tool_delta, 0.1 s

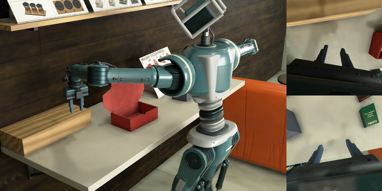R 504 730 2311, -30 93 22, 61 1 80, 74. L -338 647 1583, -5 100 9, 84 0 54, 40. Base. Camera 830, 0 34 94, 100 1 0

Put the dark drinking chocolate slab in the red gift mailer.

R500501501500500500500 L501501499500500500500 B500487507
